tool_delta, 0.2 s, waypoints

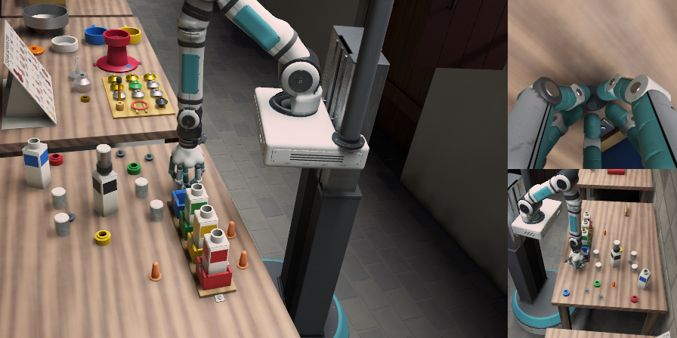R -98 1063 1436, 0 100 0, 20 0 -98, 23, tips 0 -18 147, 20 -7 146, 13 17 146, -11 15 147, -18 -5 147. Base. Camera 1093, 6 56 82, 99 -11 0

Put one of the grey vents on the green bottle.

R500500500500500500491t500505500i495501500m497496500r504495500l506501500
